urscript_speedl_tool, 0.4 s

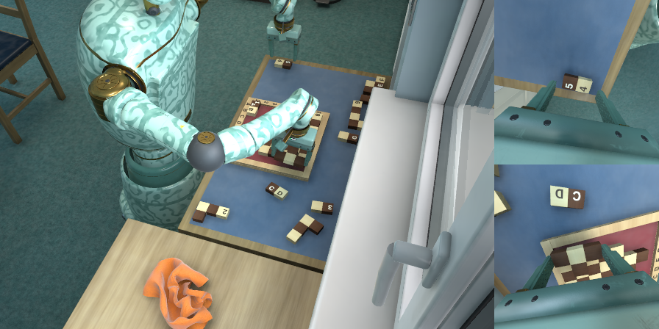R 70 1040 870, -11 99 4, -94 -11 33, 88. L 75 1051 1355, 0 100 0, -94 0 34, 75. Base. Camera 1100, -4 78 63, 100 5 0

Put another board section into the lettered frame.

speedl(in_tool([-0.001, -0.002, 0.014, -0.02, 0.03, -0.02]), a=5) # right
rq_move(74) # right
speedl(in_tool([0.000, 0.001, 0.016, 0.00, 0.00, 0.00]), a=5) # left
rq_move(81) # left
set_base([0.000, 0.000, 0.000])
